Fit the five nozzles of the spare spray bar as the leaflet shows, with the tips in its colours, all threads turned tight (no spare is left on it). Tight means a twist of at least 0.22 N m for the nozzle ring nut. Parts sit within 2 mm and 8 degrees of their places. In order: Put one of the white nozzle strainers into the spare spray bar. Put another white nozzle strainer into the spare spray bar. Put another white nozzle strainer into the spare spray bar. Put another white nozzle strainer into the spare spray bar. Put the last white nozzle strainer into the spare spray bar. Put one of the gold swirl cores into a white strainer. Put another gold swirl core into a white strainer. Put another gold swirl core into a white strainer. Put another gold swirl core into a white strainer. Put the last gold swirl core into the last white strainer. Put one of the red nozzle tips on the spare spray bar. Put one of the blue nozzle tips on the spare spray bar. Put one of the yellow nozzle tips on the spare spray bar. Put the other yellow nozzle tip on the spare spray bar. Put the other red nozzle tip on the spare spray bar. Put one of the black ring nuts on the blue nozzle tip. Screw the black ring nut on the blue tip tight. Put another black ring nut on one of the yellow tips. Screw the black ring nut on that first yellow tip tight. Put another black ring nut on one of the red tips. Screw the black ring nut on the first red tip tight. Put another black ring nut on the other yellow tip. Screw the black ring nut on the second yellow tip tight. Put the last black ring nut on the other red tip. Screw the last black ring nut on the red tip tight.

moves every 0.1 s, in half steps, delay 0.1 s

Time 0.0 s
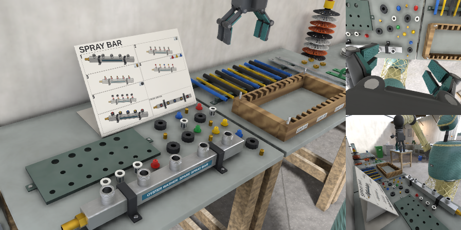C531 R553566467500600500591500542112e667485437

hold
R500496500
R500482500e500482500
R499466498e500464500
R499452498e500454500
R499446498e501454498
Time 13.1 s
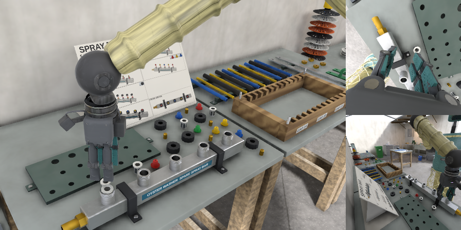C531 R467623397500600499508501600044e567509433

R485560552500518500500e485536513
R491552527502512499500e485530506
R497536511
R501518502
hold
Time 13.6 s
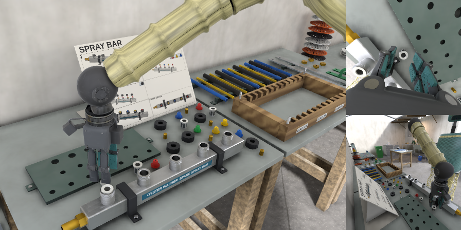C531 R465634404500600500517500599044e564516435

hold
hold
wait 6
R502512499
R502526499
R500530500
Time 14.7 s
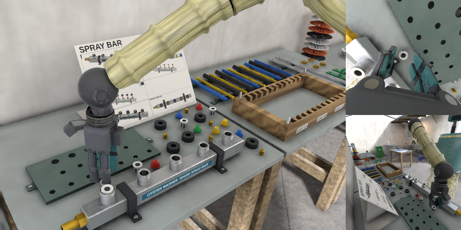C531 R466637404500600500517500599044e563517435

R498524501
R500518500
R502512499
hold
R500502500
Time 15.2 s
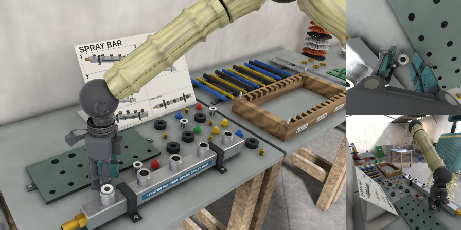C531 R466642405500600500517500599044e562519434

R499500498500500500475
hold
hold
hold
R500498500
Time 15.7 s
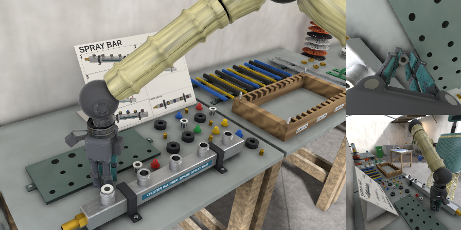C531 R466642404500600500517500599022e562519434

R500486500
R502468499
R512444497e525468508
R521426494
R535420492
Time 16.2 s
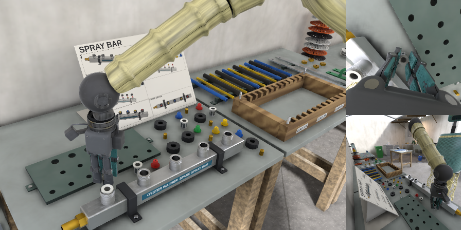C531 R467633404500600500517500599022e567512435

R549428488
R552442485e549448511
R550458486
R541476491
R527490492
